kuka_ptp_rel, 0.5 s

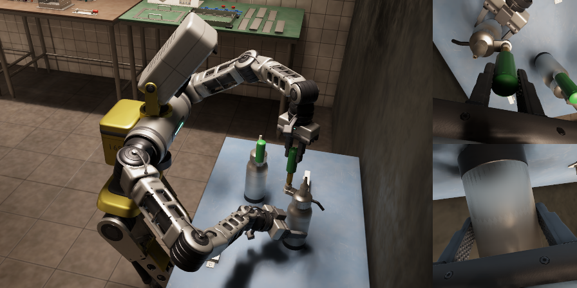R joints 75 41 -108 109 -7 -38 93, 527 -51 79, 76 49 -43, -54 84 0, 78. L joints 123 -3 -106 54 126 -96 114, 481 -33 343, 0 0 -100, -86 51 0, 29. Torso joints 356. Base. Camera 477 -1030 1050, -19 80 -57, 97 25 3

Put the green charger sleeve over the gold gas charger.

R: GRIP(67.6)
L: PTP_REL {A1 -3.62, A2 2.14, A3 -0.96, A4 6.98, A5 -2.84, A6 5.75, A7 3.24}
L: GRIP(0.8)
